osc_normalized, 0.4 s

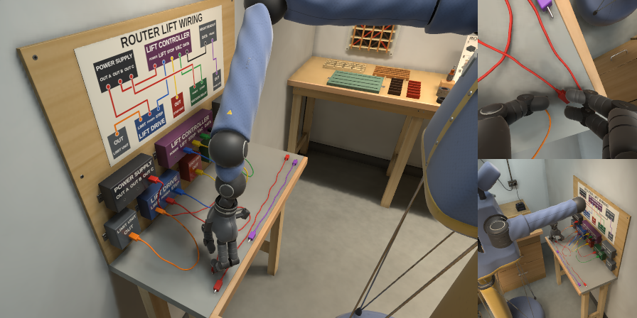R 621 214 30, 14 16 -98, -80 60 -1, 24, tips 0 -24 159, 15 22 160, -15 23 160. Base. Camera 332 683 768, 33 -74 -58, -91 -41 0

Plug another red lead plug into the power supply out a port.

[0.021, 0.022, 0.025, 0.002, -0.001, 0.346, 0.68, 0.000, 0.000, 0.000, 0.000, 0.000, 0.000, 0.000, 0.000, 0.000, 0.000, 0.000, 0.000]
